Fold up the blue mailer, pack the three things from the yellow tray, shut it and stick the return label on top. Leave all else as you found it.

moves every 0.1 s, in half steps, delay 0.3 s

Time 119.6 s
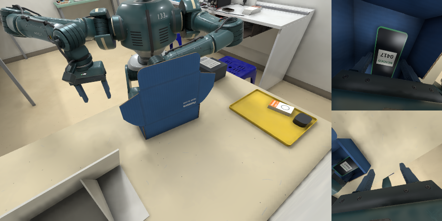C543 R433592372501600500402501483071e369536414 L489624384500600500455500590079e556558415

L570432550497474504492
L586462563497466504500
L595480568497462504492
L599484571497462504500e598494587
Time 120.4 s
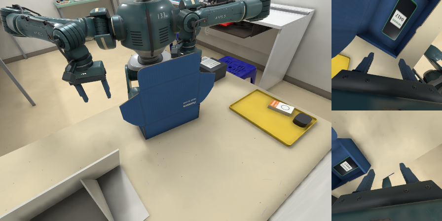C543 R433592372501600500402501482071e369536414 L517597404496600495427501568070e584544435

L613510460496460501500
L615512452496460501500
L615512450494462501500
L613512448494462499500
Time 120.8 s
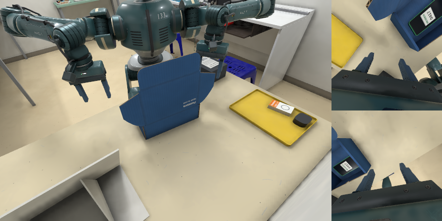C543 R433592372501600500402501483071e369536414 L541597404495599490409500542070e600548457

L613510448494462499500e507506520
L613510448494462499500
L613512448492462499500
L612518445492462499500
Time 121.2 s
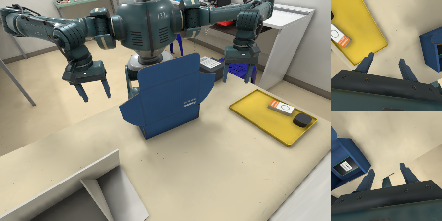C543 R433592372501600500402501483071e369536414 L566599393498599485401500513070e604553466

L609524441494462497500
L603530436494462497500
L602534433492462497500e483500450
L602536433492462497500
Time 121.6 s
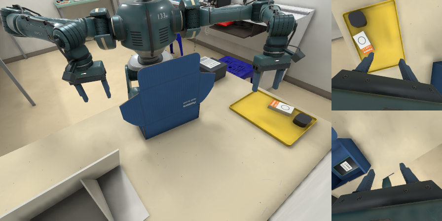C543 R433592372501600500402501483071e369536414 L592602382503598481401500484070e605555467

L588532441492466497500
L568528454494474497500
L542516469496484497500
L515506484
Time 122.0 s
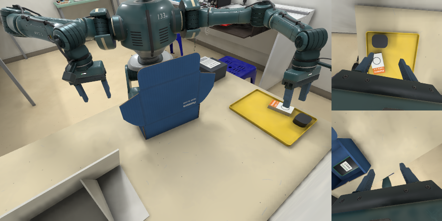C543 R433592372501600500402501483071e369536414 L614609368510597479410500457070e601556456

hold
hold
hold
hold
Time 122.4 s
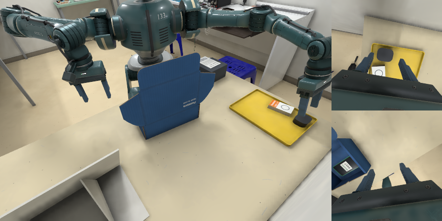C543 R433592372501600500402501483071e369536414 L622612363513597478415500448070e597558448

L505522497500494498500
L507546497500490500500
L505556497500494500500
L504552499
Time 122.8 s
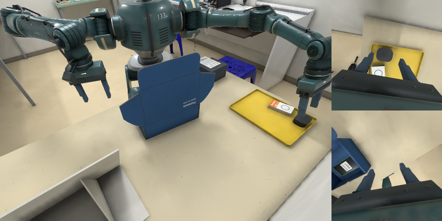C543 R433592372501600500402501483071e369536414 L621613363513597478415500448070e597558448

L502540500
L500528500
hold
hold
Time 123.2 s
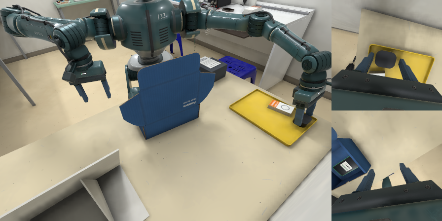C543 R433592372501600500402501483071e369536414 L623624362514597479417500444070e596563447

L500502500500498500496
hold
L500502500500500500496
hold
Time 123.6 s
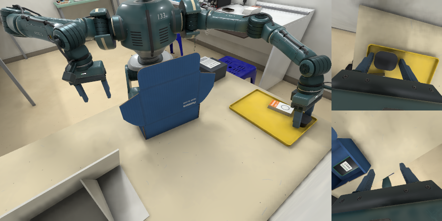C543 R433592372501600500402501483071e369536414 L622627362514597478417500444070e596564447

L500502500500500500496
hold
L500502500500500500496
hold
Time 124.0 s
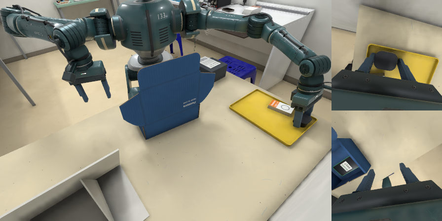C543 R433592372501600500402501483071e369536414 L622627362515597478417500444060e596564447

L500502500500500500496
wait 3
L502476500
L498446502e503472505
L476418510500502500500e510458520
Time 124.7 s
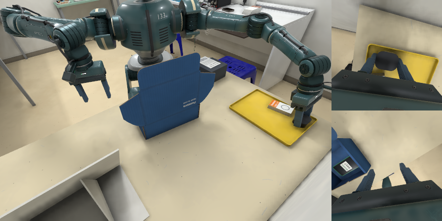C543 R433592372501600500402501483071e369536414 L622627362515597478417500444056e596564447

L451408522e518458536
L429416532e519462542
L412428539502502500500
L403436543
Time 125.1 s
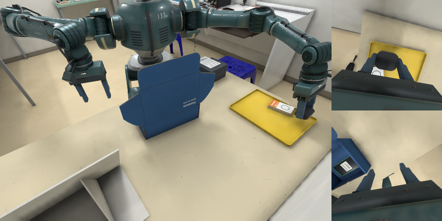C543 R433592372501600500402501483071e369536414 L619614364515596478417500445056e598559449

L401436543500502502500
L400444547500504502500
L397454550
L394468556502502500500
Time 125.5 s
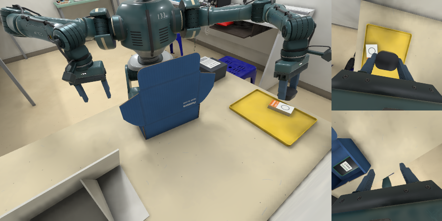C543 R433592372501600500402501483071e369536414 L600598373515596478416501445056e601552458

L393480560502502500500e500482510
L393488562502502502500
L391492563502502502500
L391492563502504502500
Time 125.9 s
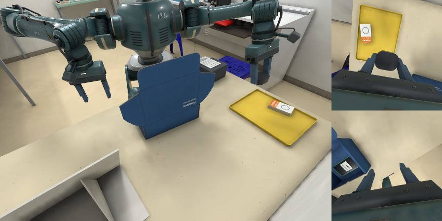C543 R433592372501600500402501483071e369536414 L577589384514596478415501447056e603549462

L393490564
L393490562
L391492561500502500500e469460458
L389492561500504500500e458452450
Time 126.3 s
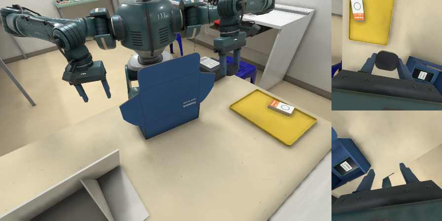C543 R433592372501600500402501483071e369536414 L554587398513597478414500449056e602546462

L390492555e446452439
L391502518502504502500e429460422
L395514476e416472413
L408524436502502502500e416494415
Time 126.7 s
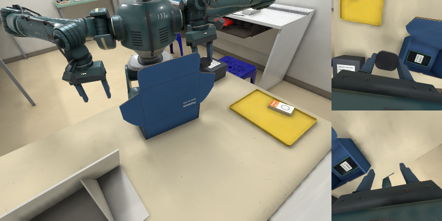C543 R433592372501600500402501483071e369536414 L531585411514596477413500451056e595538453

L423530411500502502500e424512425
L431534398500504502500e426514436
L434534396e423520441
L434532396e423526445
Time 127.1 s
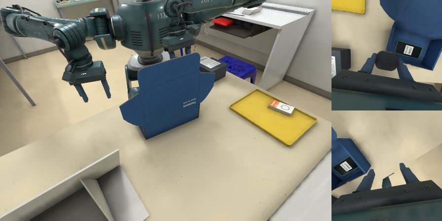C543 R433592372501600500402501483071e369536414 L510589404513597478412501452056e578532435

L433534398498504502500e418530450
L435538399e417534456
L440548406498504502500e417538462
L455576433
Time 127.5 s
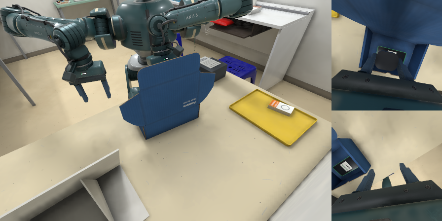C543 R433592372501600500402501483071e369536414 L496596382512597478411501454056e561536422

L475600461
L489594482
L495574495500500500500
L498554500
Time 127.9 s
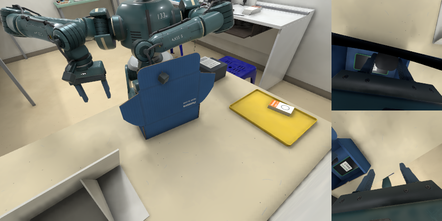C543 R433592372501600500402501483071e369536414 L485609365512597477410500455056e545545414

L500542502e496518497
L500530500e500510500
L500522500e500508500
hold
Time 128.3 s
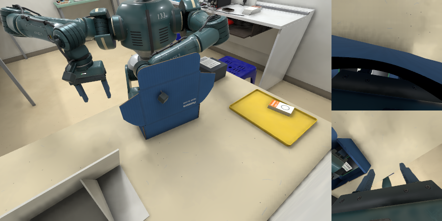C543 R433592372501600500402501483071e369536414 L484624364512597477410500455056e542554412

L500508500
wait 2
L500508500500500500510
L500508500500500500509
hold
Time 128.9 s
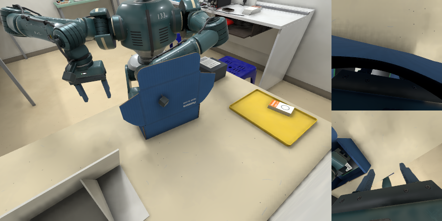C543 R433592372501600500402501483071e369536414 L484627364512597477410500455056e542556412

hold
L498494500
L498470500
L500432500
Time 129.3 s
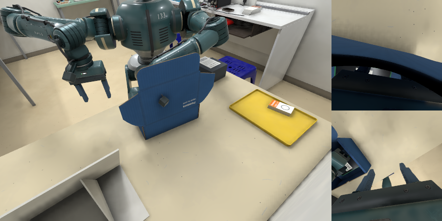C543 R433592372501600500402501483071e369536414 L484627364512596476410500455065e542556412

L504400503
L510394520500494500500e517438515
L525410553500482500500e536436523
L538438582502472500536
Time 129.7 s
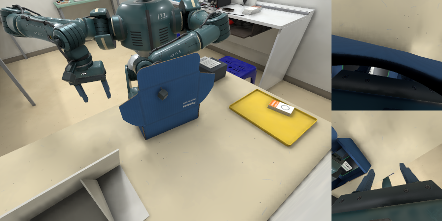C543 R433592372501600500402501483071e369536414 L484617364512597477410500456065e542552412

L547468600502466500500
L549486609502462498500
L550490613500462498500e553470532
L550490615502462500500e550468536
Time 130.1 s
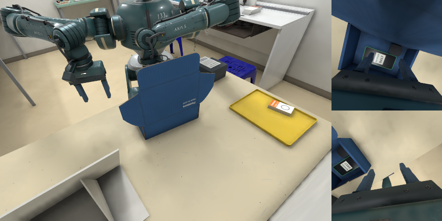C543 R433592372501600500402501483071e369536414 L490600377514597479418499443075e550540417

L550490615502462500500e548476535
L555492608502460498500e550482536
L567494602502458498500e557486543
L584498574502458498500e573496554
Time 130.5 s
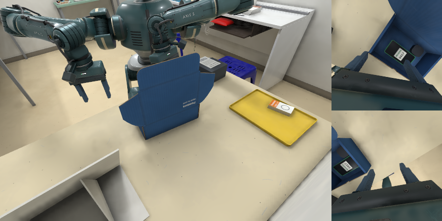C543 R433592372501600500402501483071e369536414 L501597402520597483437499422101e562534424

L604504533502458500500
L616508501502458500500
L619510485502460498500
L616512479502462498500
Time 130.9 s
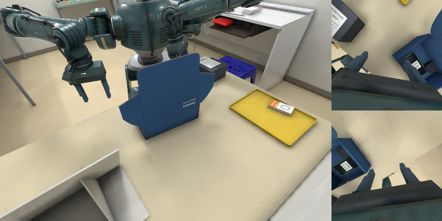C543 R433592372501600500402501483071e369536414 L517596420524597490463499407101e575531434

L616512477500464500500
L618510475500464500500e547534574
L618510475500462498500e539532566
L617512471500462498500e527528552
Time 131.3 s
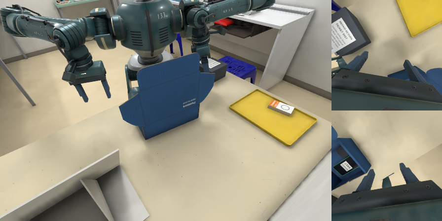C543 R433592372501600500402501483071e369536414 L543598417525597498493500400101e594539450

L618516467500462498500e518526536
L614518458500462498500e509520516
L606524446500462498500e501512494
L597528437498464498500e491504470
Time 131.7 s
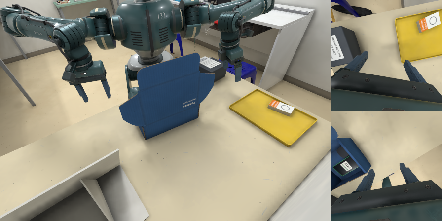C543 R433592372501600500402501483071e369536414 L568600411524597506521501402101e603546465

L594530430498464498500
L593532428500464498500
L593532426500462498500
L581528434498468498500
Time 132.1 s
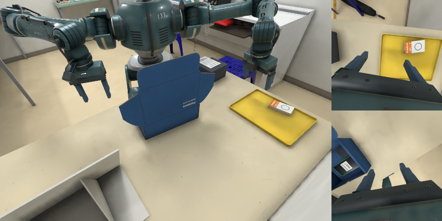C543 R433592372501600500402501483071e369536414 L591605399522597513548501412101e603549464

L564522449498476498500
L541514467498484498500
L517508483
hold
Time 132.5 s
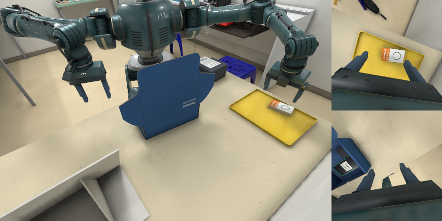C543 R433592372501600500402501483071e369536414 L609611385518597518569501427101e598551451

hold
hold
L502522502500498498500
L501546504
L502558502500498500500e500516500
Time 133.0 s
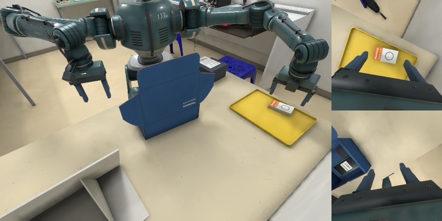C543 R433592372501600500402501483071e369536414 L612613382517597519572501431101e595553446

L502552500
L500540500
L500528500
L498514500
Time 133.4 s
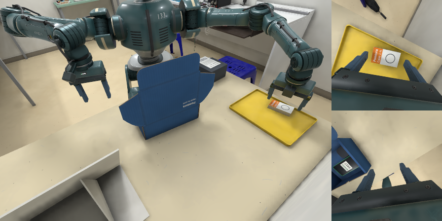C543 R433592372501600500402501483071e369536414 L613621382518597519573500432101e595556446

hold
hold
L500502502500500502496
hold
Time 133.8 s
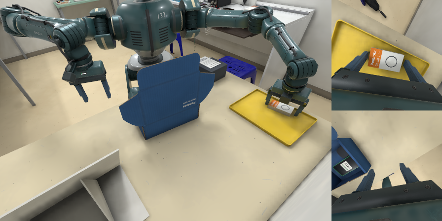C543 R433592372501600500402501482071e369536414 L613627382518597519573500432101e595558445

L500502500502500500496
L500502500502500500496
hold
L500502502500500500496
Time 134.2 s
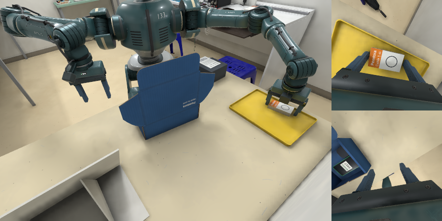C543 R433592372501600500402501483071e369536414 L613627382518597518573500432097e595558445

hold
L500502502500500500496
hold
L500502500500500500496
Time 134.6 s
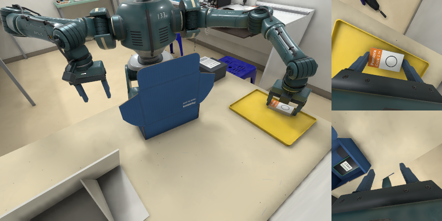C543 R433592372501600500402501483071e369536414 L613627382518597519573499432089e595558445

hold
L502502500500500500496
hold
hold
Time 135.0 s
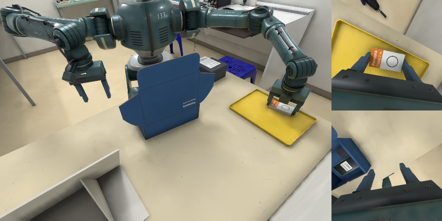C543 R433592372501600500402501483071e369536414 L613627382518597519573500432083e595558445

L502474500
L498444502500502500500
L478416508500512500500
L454402520502524500500e512454533
L431406532502538500500e516454546
L417418540502546502500e516462548
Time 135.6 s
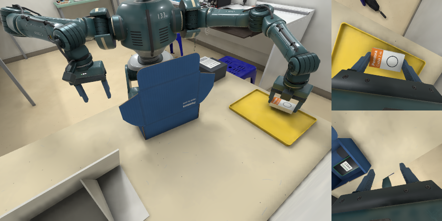C543 R433592372501600500402501483071e369536414 L613621383518597518573500431083e596556446

L409426542500550502500
L403432541500552500500
L393448537502552500500
L386464534502550502500
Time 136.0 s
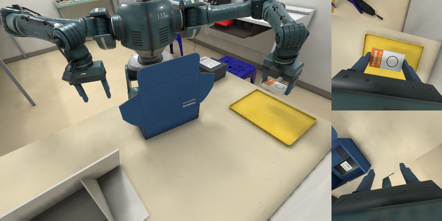C543 R433592372501600500402501483071e369536414 L599601389522597513552500415083e599547456

L380476533502550502500e488476490
L376484532502552500500
L375488530502552500500
L375488528502552502500
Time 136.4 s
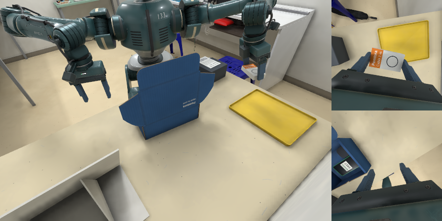C543 R433592372501600500402501483071e369536414 L576589397526597503516499401083e600543460

L374492521502552502500e457466449
L375498507502554502500e446466439
L385514473502556502500
L398534438502556502500
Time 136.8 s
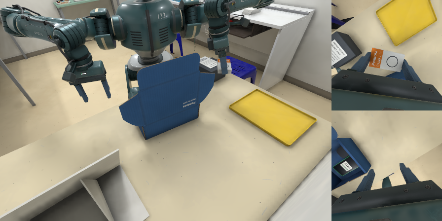C543 R433592372501600500402501483071e369536414 L549586404526596494477500403083e595537453

L410546414500554502500
L418548404500554502500
L424554403500554502500e438532438
L431564410500550502500e443536447
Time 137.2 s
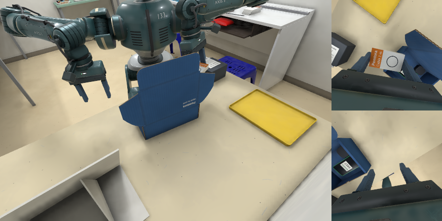C543 R433592372501600500402501483071e369536414 L525589399521597485440501420083e582533438

L449588434498534502500e457546457
L468608462498516502500
L485598483500506502500
L495576495500502502500
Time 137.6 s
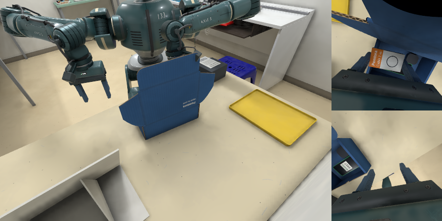C543 R433592372501600500402501483071e369536414 L509600379514597479414501449083e568540424

L498556500
L500544502
L500532500
L500520500
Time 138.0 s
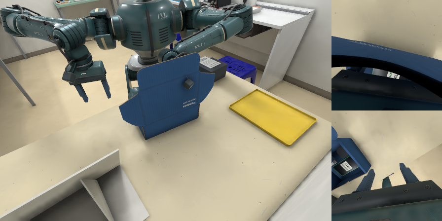C543 R433592372501600500402501482071e369536414 L505620374512597477410500455083e564550419

L500510500
hold
hold
L500508500500500500510
